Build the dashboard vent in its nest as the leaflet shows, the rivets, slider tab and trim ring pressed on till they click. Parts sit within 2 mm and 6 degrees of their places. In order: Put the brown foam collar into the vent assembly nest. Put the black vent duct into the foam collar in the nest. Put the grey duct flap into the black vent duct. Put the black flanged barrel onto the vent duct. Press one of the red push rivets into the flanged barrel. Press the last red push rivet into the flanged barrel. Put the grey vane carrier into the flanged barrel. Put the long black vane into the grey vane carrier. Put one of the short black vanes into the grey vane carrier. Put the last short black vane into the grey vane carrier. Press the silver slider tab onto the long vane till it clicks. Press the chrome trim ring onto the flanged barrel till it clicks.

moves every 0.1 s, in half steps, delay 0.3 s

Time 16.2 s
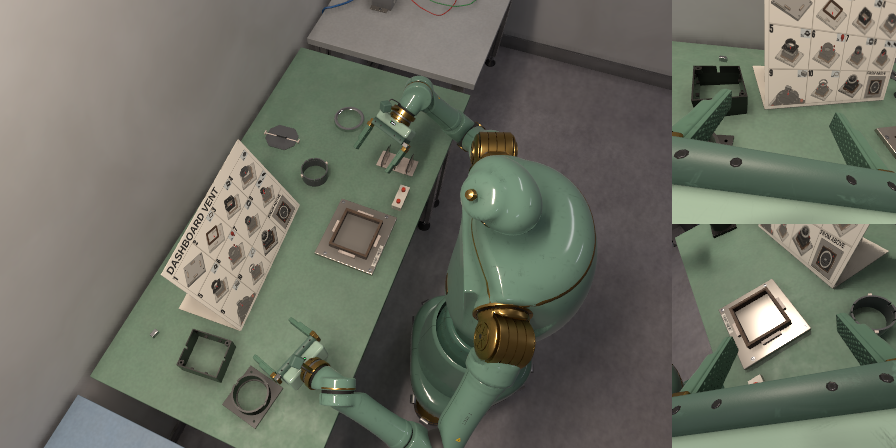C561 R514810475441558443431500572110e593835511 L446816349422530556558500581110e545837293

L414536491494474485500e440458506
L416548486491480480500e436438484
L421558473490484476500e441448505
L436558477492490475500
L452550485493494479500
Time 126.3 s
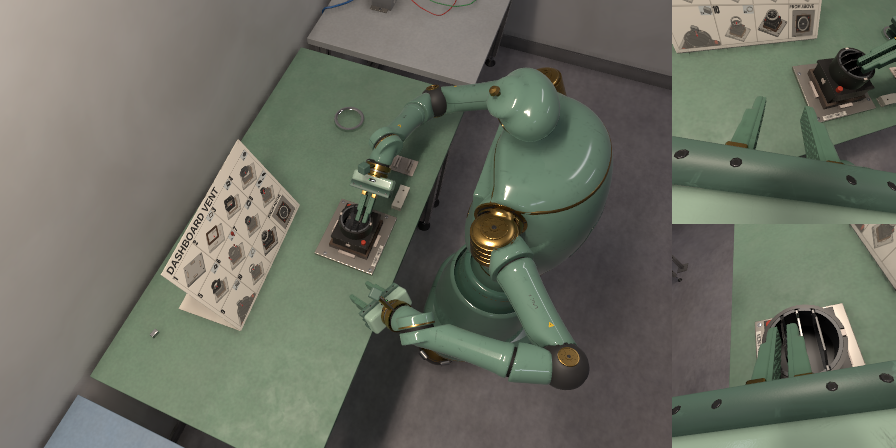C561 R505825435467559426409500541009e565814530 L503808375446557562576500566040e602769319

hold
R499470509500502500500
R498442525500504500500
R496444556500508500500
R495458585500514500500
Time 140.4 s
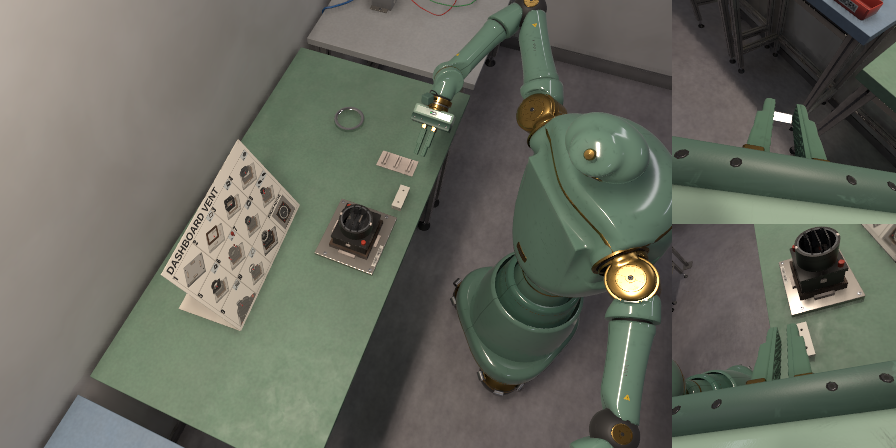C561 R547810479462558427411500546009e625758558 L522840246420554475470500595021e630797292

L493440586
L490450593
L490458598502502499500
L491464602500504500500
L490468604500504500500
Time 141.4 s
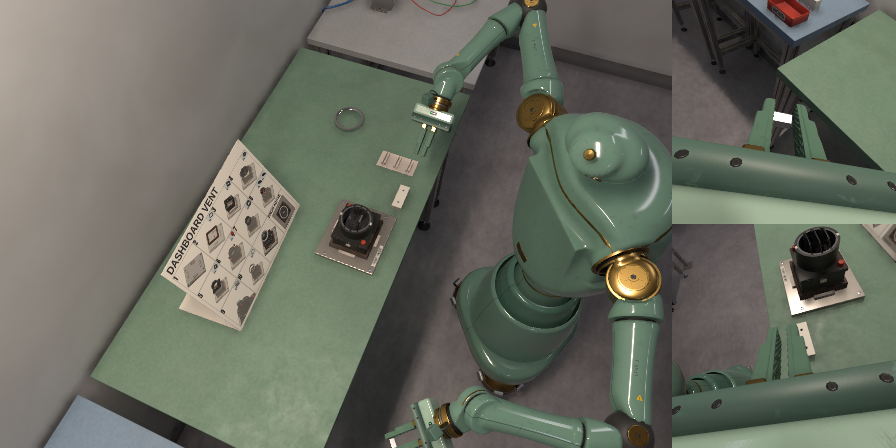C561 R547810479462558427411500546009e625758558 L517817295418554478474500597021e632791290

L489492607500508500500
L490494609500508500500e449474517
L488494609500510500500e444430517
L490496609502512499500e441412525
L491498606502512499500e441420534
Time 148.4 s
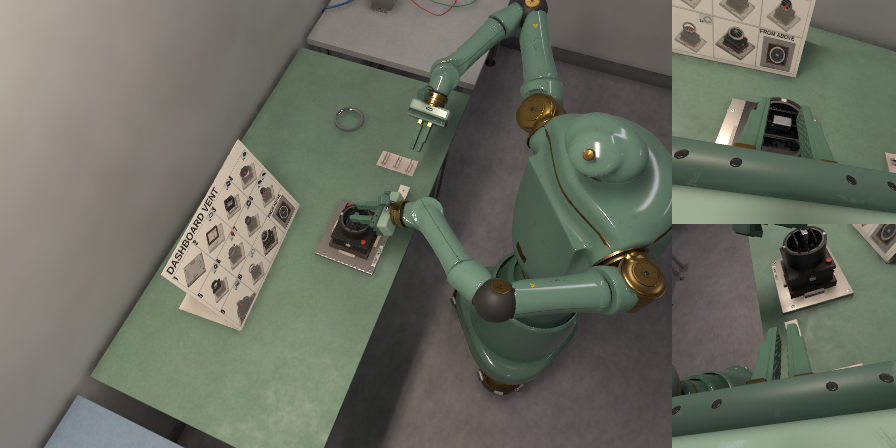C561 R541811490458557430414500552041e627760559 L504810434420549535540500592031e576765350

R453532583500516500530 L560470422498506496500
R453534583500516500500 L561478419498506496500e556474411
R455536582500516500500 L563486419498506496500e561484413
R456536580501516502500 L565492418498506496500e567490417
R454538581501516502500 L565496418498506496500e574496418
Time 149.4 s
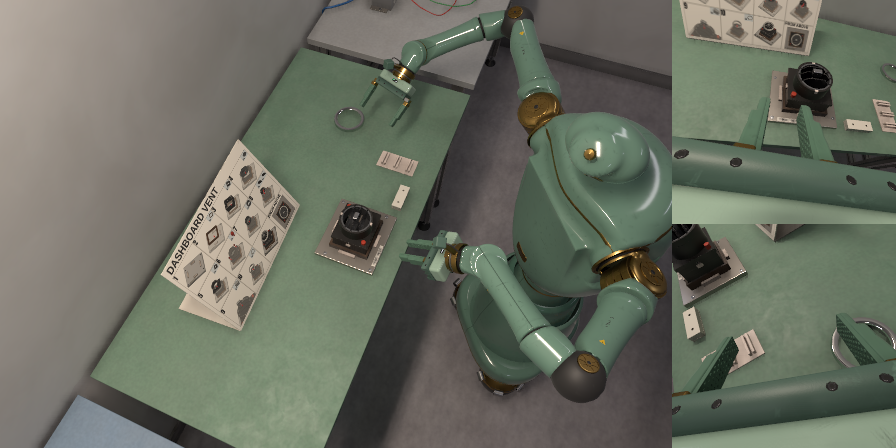C561 R517830536439556444432501574109e617773560 L536798391426552542550500587031e609755304

R469546559500514500500 L565504418498506496500e620536451
R476538545502512499500 L564504416499506498500e627548461
R486522523 L563504419499506498500e623566473
L563508419498506496500e617586485
L563514419497506497500
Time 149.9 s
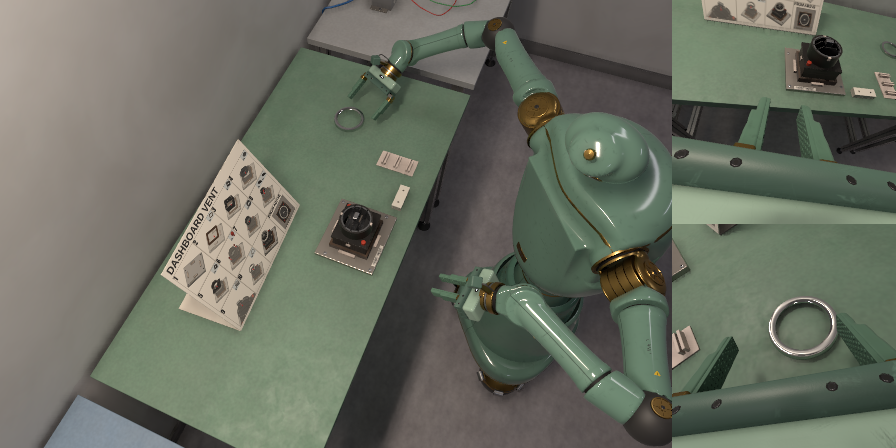C561 R508842553432555451442500581109e606781559 L554798367429554546554500584031e641763289

L562520421497506497500
L561528424498506496500
L556536428499506498500
L544542440499506498500
L530542459
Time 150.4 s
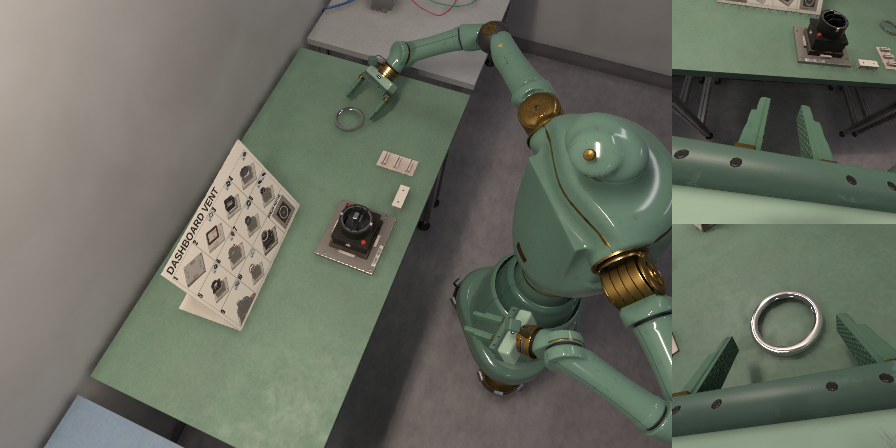C561 R507843554432556452443500582109e606781559 L571803345433556548559500581031e672788290

L515526478498502496500
L506510493
hold
hold
hold
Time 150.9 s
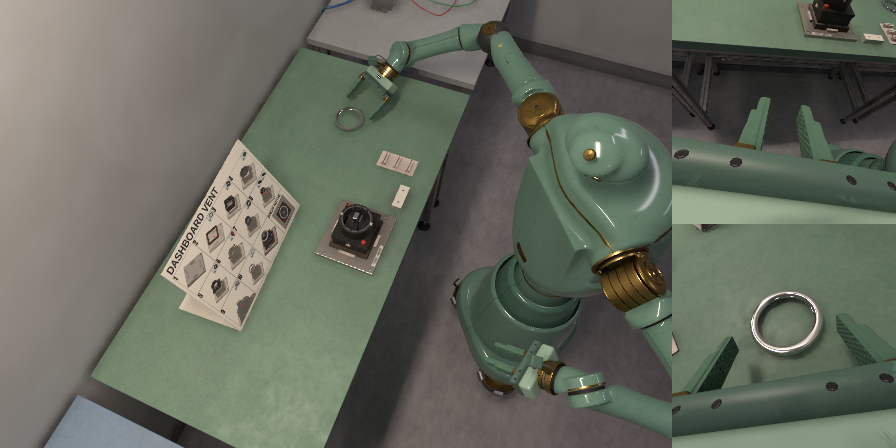C561 R507843554432556453443500582109e606781559 L578811336435557550561500579031e683795295

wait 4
R476508480
R454516463
R454520463
R467520473
R483524486
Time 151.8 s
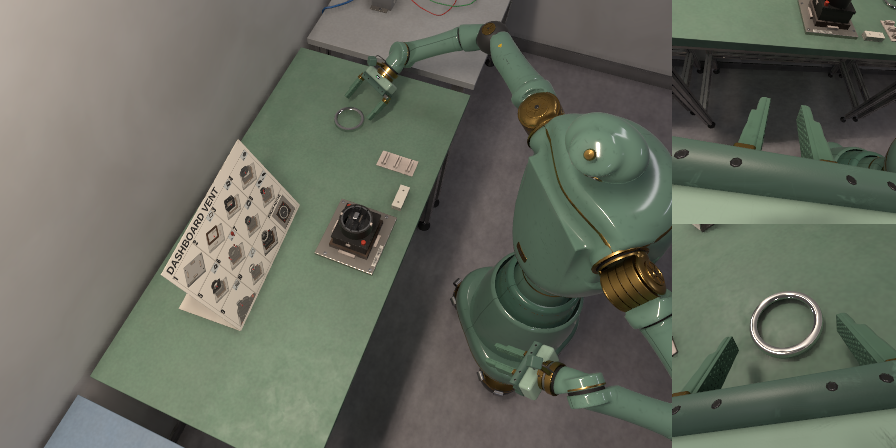C561 R504845551432556452443500582109e602784557 L578811336435557550561500579031e683795295

R496528495
R501520502
hold
R500510500499500498472
hold
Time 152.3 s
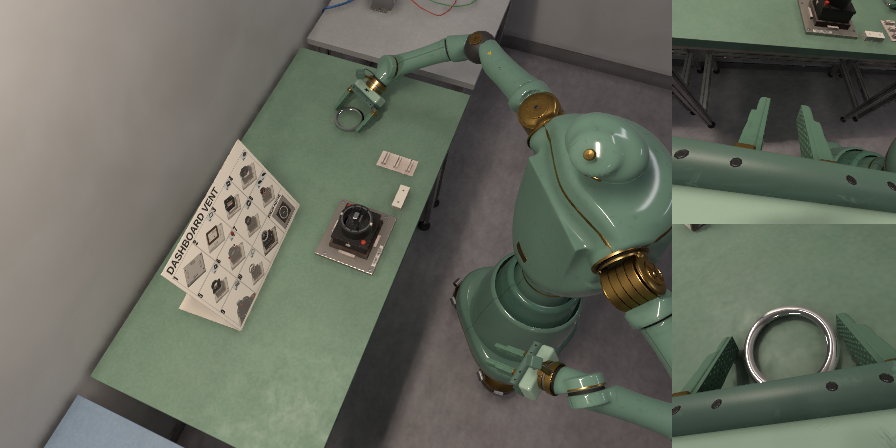C561 R497850547431555453443499582109e597787555 L578811336435557550561500579031e683795295

hold
hold
R502502499 L498498501
R502488499
R500468500
R500448500
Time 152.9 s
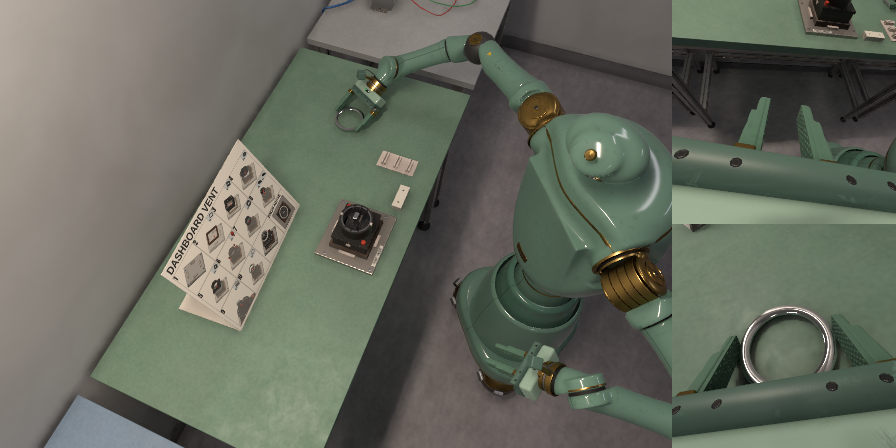C561 R497850547431555453443499582100e597787555 L578811336435557550561500579031e683795295

R502454499
R500476500
hold
hold
hold
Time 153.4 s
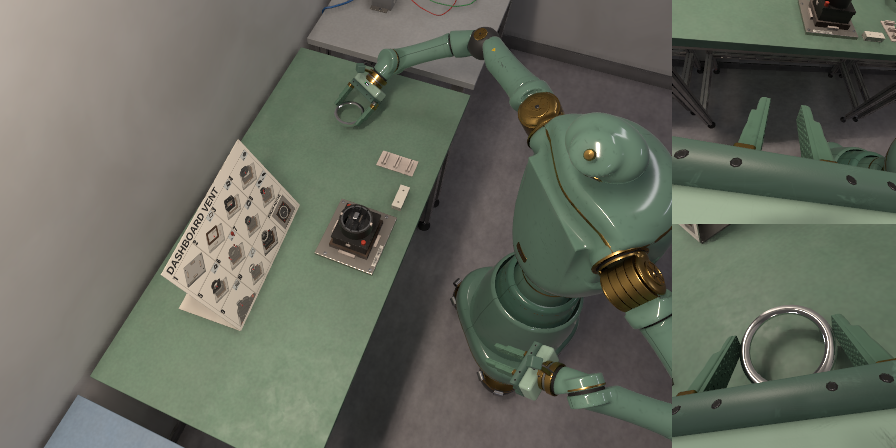C561 R497842547432556453443500582100e600784557 L578811336435557550561500579031e683795295

R507482466500498500500
R515464433500496500500
R519454416500496500500
R519454407498494501500
R519458403498494501500
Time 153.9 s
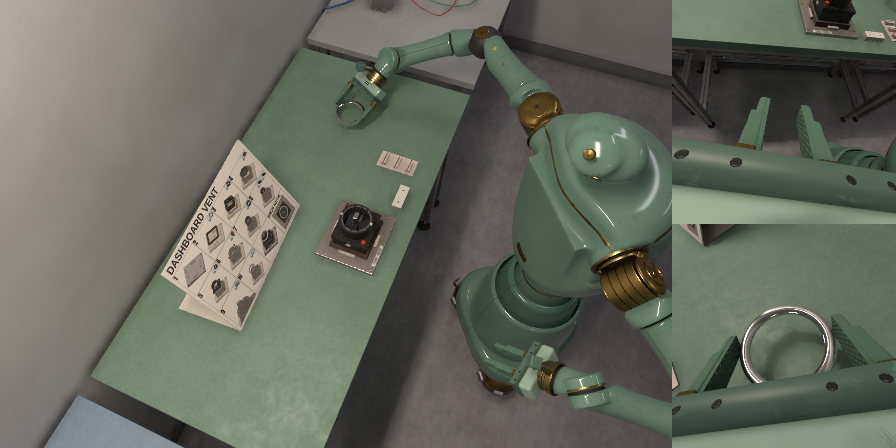C561 R498839542432556452442500582100e603782558 L578811336435558550561500579031e683795295

R519462403500494500500
R520464400500492500500
R520466400498492501500
R521468397498494501500
R521470397499494498500
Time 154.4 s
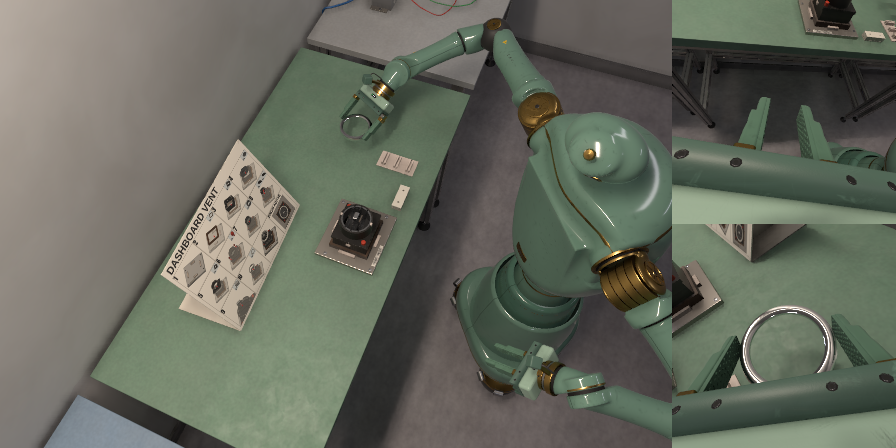C561 R503827513435556448438499578100e607779559 L578811336435557550561500579031e683795295

R521470397499494498500
R520474400498494501500
R520476398498494501500
R521478396500494500500
R521484397500494500500e443520474
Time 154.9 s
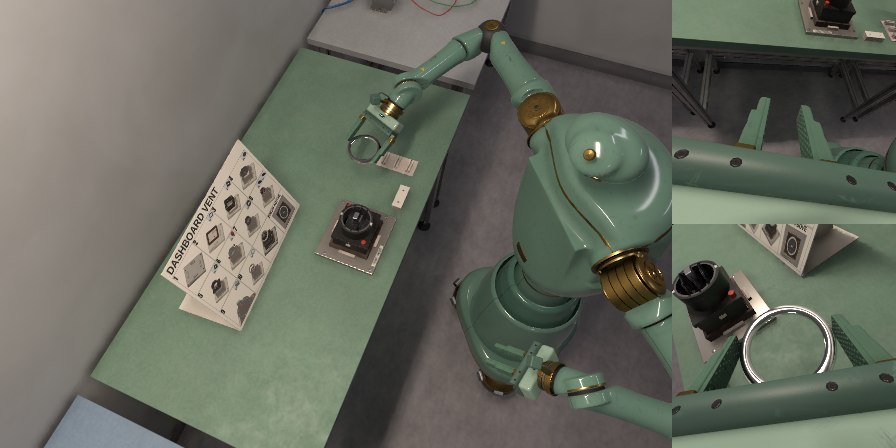C561 R508820487438556445434500575100e601781557 L578811336435558550561500579031e683795295

R521490402500494500500e441518469
R517494417500496500500e445518469 Le501508502
R514498435498496501500
R508498464
R504498490
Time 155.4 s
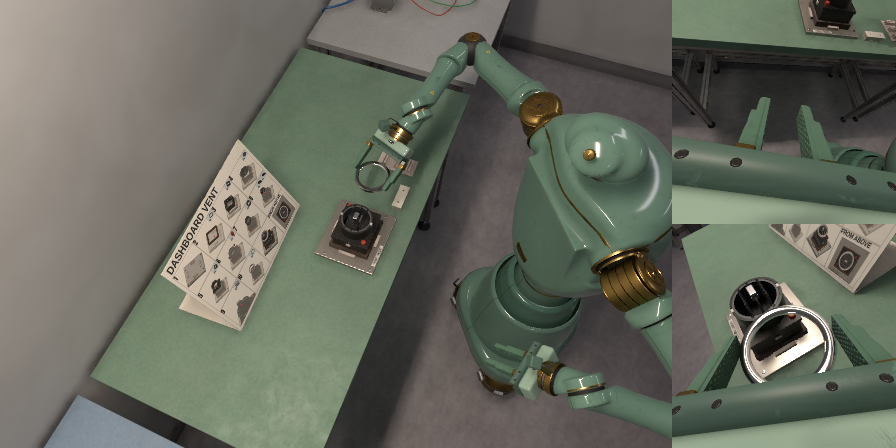C561 R513816457441555441430500571100e585787550 L578811336435557550561500579031e683796295

hold
hold
R480504478
R461508456
R457508451501500502500
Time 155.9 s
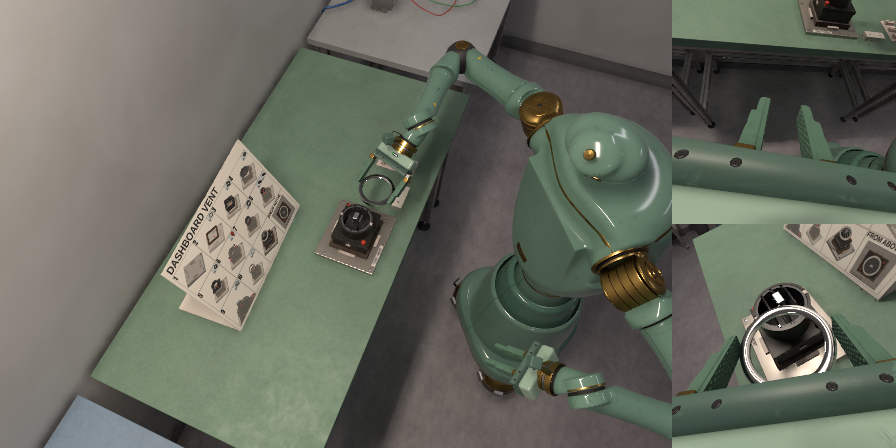C561 R514816453441555440429500570100e582789548 L578811336435557550561500579031e683796295

R460508456499502503500
R466508460499502503500
R470508465499500503500
R477508473
R485510480
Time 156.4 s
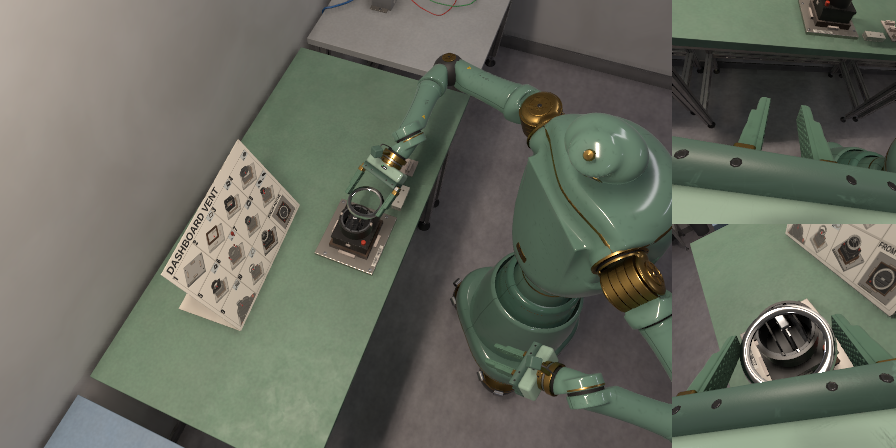C561 R504818442441554440429500570100e570794537 L578811336435558550561500579031e683796295

R492516491
R497520499
R503514501
hold
hold
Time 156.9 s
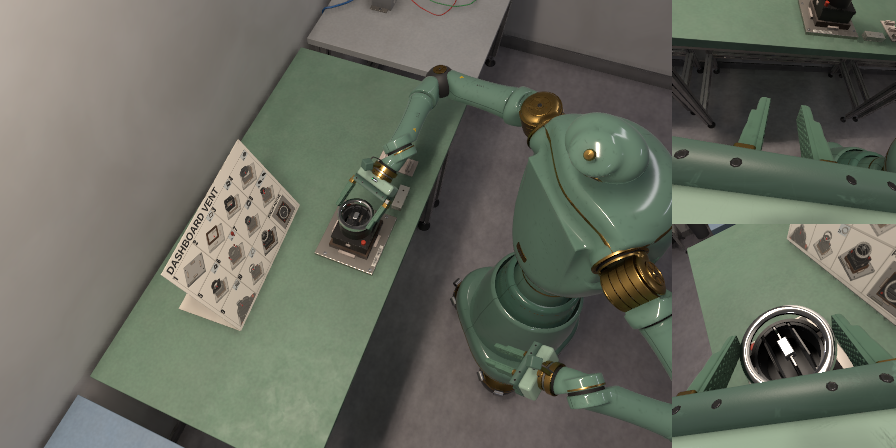C561 R499822436440554440429499570100e567797532 L578811336435558550561500579031e683796295

R500498500
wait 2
R502500499
R502508499
R502514499
R500510500
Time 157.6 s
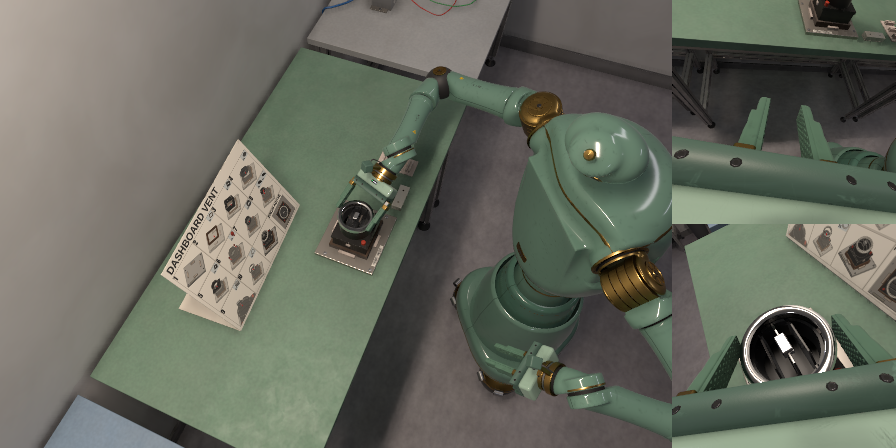C561 R499823436440553440429499570100e567798532 L578811336435557550561500579031e683796295

hold
hold
R500504500
R500506500
R500510500
R500512500
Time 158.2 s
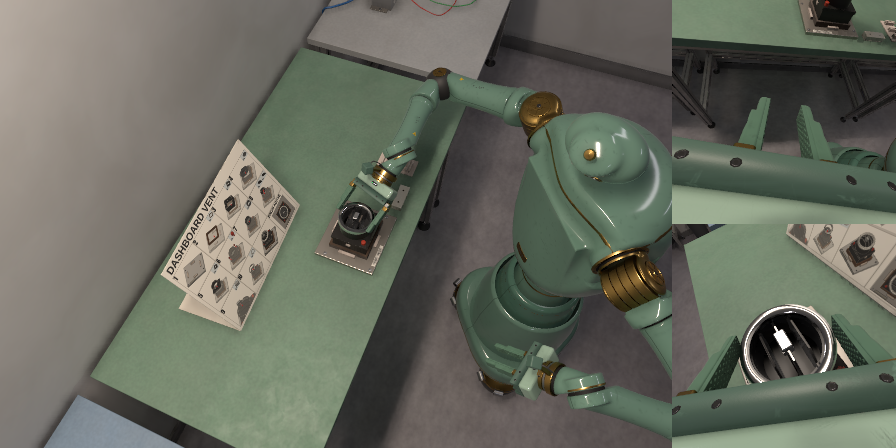C561 R499825436440553440429499570100e567799532 L578811336435557550561500579031e683796295

R500512500
hold
hold
R500504500
R500500500
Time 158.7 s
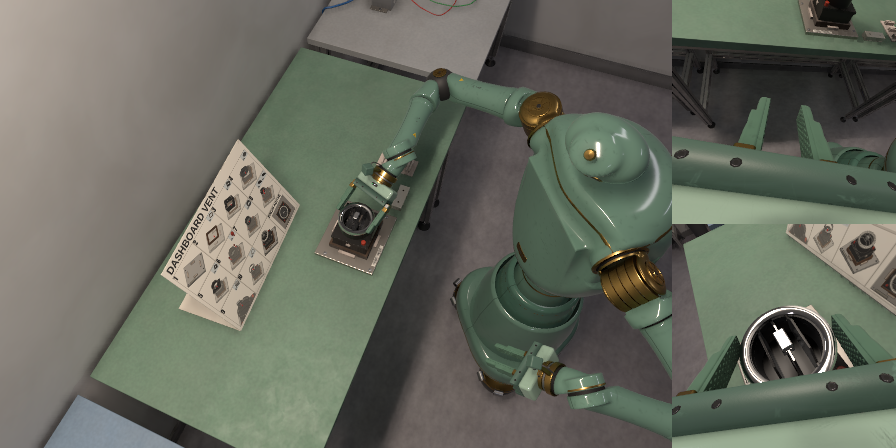C561 R499826436440553440429499570100e568799532 L578811336435557550561500579031e683796295

R500496500
R500492500
hold
hold
hold
R501498502
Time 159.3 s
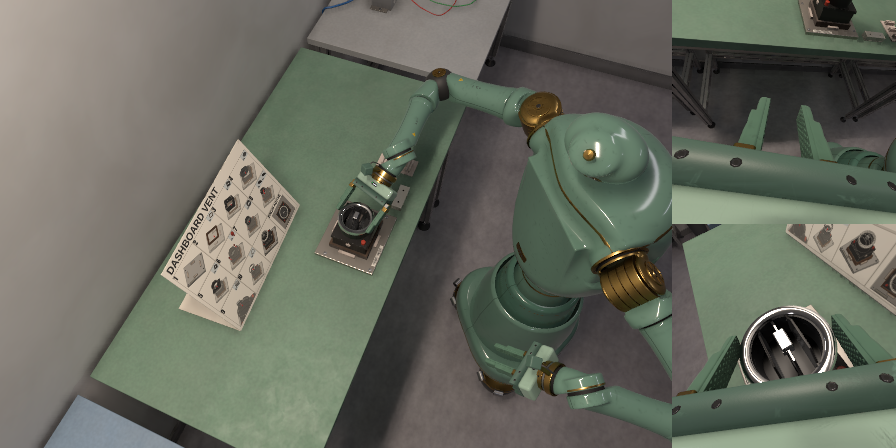C561 R499825436440554440429499570100e567799532 L578811336435557550561500579031e683796295

R499500503
R499502503
R500504500500502500514
hold
hold
hold
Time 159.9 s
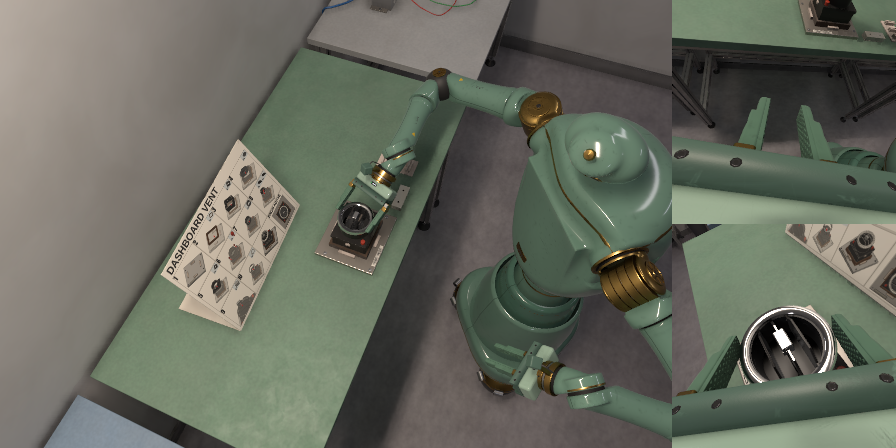C561 R499826436440554441429499571109e567799532 L578811336435557550561500579031e683796295

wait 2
R508466508500498500500e503476512
R518434516500494500500e508458523
R536426533500490500500
R553430549500486500500
R563436560500482500500
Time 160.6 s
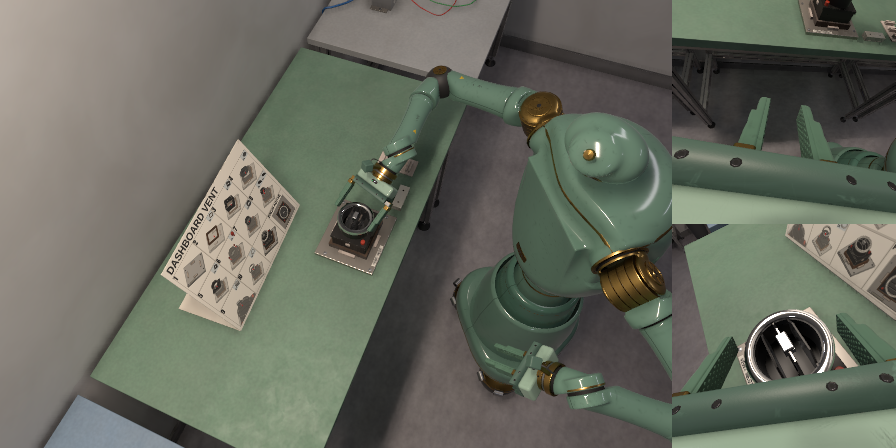C561 R501819438441553440428499570110e568795534 L578811336435557550561500579031e683796295

R568442562500480500500
R569450566500480500500
R569458566500482500500
R564474559499484498500
R551488548499486498500
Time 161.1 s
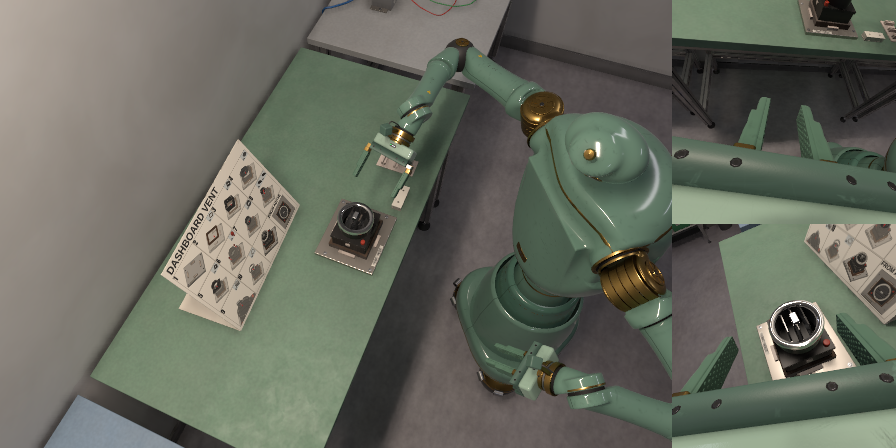C561 R520801456452553430417499556110e585784550 L578811336435557550561500579031e683796295

R529496527
hold
hold
hold
hold
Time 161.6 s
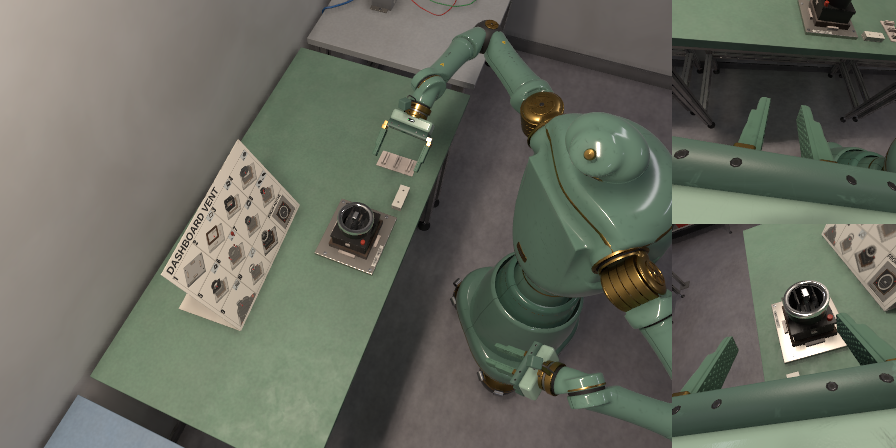C561 R529798464457553427413500550110e600779557 L578811336435557550561500579031e683796295

hold
hold
hold
hold
hold
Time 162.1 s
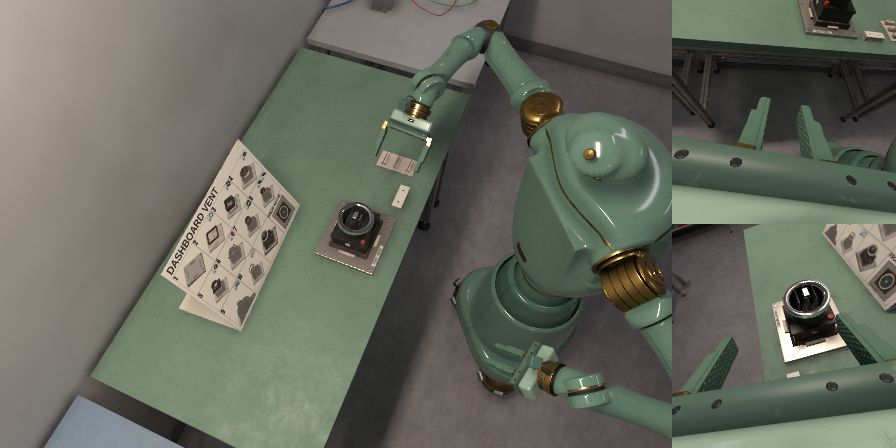C561 R529798464458553427413500550110e600779557 L578811336435557550561500579031e683796295

hold
hold
hold
hold
hold
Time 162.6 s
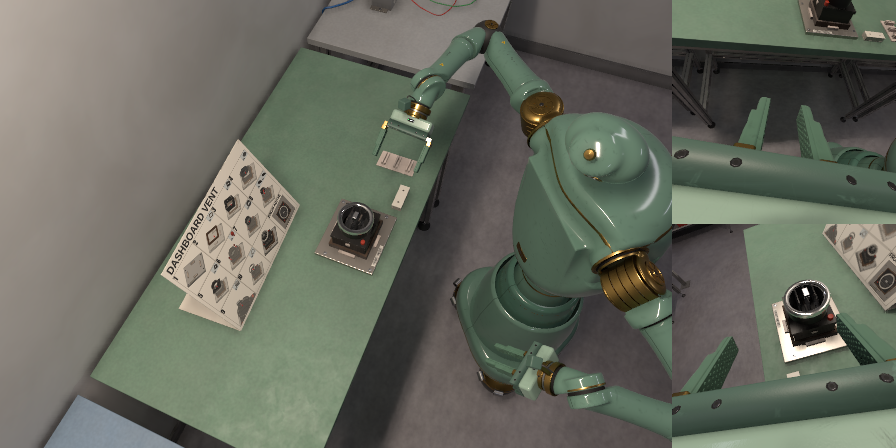C561 R529798464458553427413500550110e600779557 L578811336435557550561500579031e683796295

done
